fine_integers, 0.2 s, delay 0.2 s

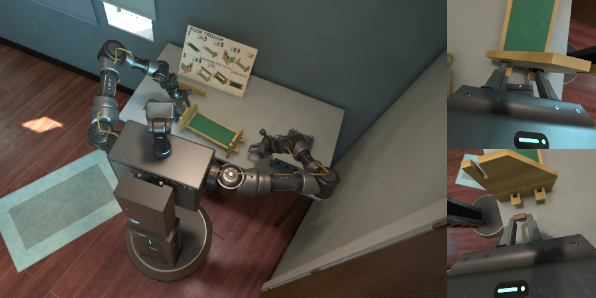R 405 -314 100, 10 60 -79, 99 -16 0, 22. L 503 87 80, -9 -48 -88, -98 18 0, 60. Base. Camera -431 -278 1569, 47 6 -88, 32 -94 10
40545,-31352,10037,-20095,-17098,-6826,2246,50269,8707,8021,17354,-20937,4511,6048,0,0,0

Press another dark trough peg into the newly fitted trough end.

40608,-24831,9827,-20255,-16803,-6934,0,50249,8757,7794,17375,-20973,4469,6041,-3,0,2
